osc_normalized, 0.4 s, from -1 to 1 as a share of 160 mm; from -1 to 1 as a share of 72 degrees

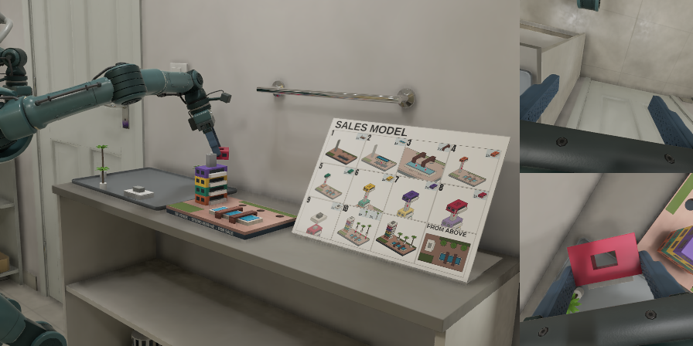R 622 -364 944, 27 -26 -93, -70 -71 0, 75. L 324 262 985, 0 0 -100, 0 100 0, 110. Base. Camera -482 -1540 1216, 72 66 -21, 68 -74 2

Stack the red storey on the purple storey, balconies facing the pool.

[-0.137, -0.152, 0.148, -0.001, -0.004, 0.434, -0.19, 0.000, 0.000, 0.000, 0.000, 0.000, 0.000, -1.00, 0.000, 0.000, 0.000]
